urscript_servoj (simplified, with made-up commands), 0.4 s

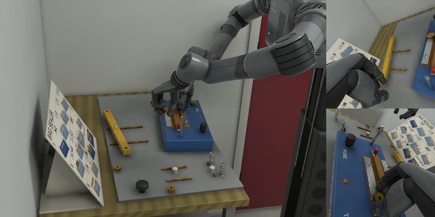R joints 18 64 -61 123 36 -37 15, 429 -126 93, 0 -1 -100, 59 80 -1, 26, tips 17 26 123, 25 68 125, 6 68 124, -13 41 65. L joints 57 77 -84 125 42 -36 48, 520 150 207, -1 0 -100, -82 57 1, 12, tips 16 -33 124, 25 -61 125, 6 -61 124, -13 -40 67. Torso joints 850. Base. Camera 591 1430 840, -4 -90 -44, -100 3 3
right: servoj([0.3192, 1.1140, -1.0662, 2.1388, 0.6216, -0.6456, 0.2576])
right: rq_move(185)
right: set_thumb([0.017, 0.026, 0.123])
right: set_index([0.025, 0.068, 0.125])
right: set_middle([0.006, 0.068, 0.124])
right: set_ring([-0.013, 0.041, 0.065])
left: servoj([0.9972, 1.3496, -1.4693, 2.1776, 0.7314, -0.6221, 0.8419])
left: rq_move(223)
left: set_thumb([0.016, -0.033, 0.124])
left: set_index([0.025, -0.061, 0.125])
left: set_middle([0.006, -0.061, 0.124])
left: set_ring([-0.013, -0.040, 0.067])
set_torso([0.850])
set_base([0.000, 0.000, 0.0000])

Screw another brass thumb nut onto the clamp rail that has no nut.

right: servoj([0.7479, 1.1537, -1.2891, 1.9944, 1.5856, -0.6843, -0.8318])
right: set_index([0.025, 0.068, 0.124])
right: set_ring([-0.013, 0.041, 0.066])
left: servoj([0.9975, 1.3497, -1.4692, 2.1784, 0.7319, -0.6227, 0.8421])
left: rq_move(222)
left: set_middle([0.006, -0.061, 0.125])
left: set_ring([-0.013, -0.040, 0.066])
set_base([0.000, 0.000, -0.0003])
